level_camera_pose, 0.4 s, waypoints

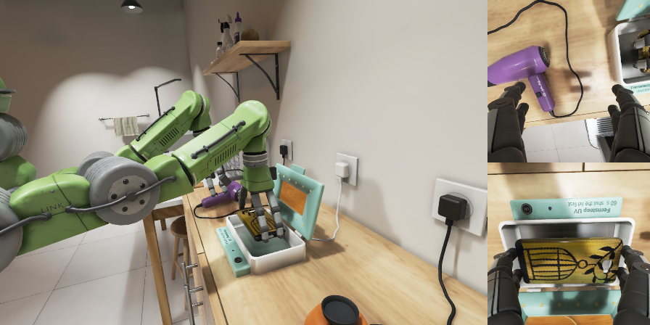R 17 298 566, 0 100 0, -32 0 95, 126, tips 18 -82 142, 18 83 141, -18 83 141, -18 -82 142. L -102 250 761, 18 98 9, 11 7 -99, 126, tips 18 74 147, 18 -74 147, -18 -74 147, -18 74 147. Camera 365, -2 24 97, 100 7 0
R504574392500600500468500595126t500500500i500500500m500500500r500500500 L474563440518598509511507401126t500500500i500500500m500500500r500500500

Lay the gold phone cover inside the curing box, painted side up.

R504575391500600500468499595126t500513505i500482507m500483506r500519507
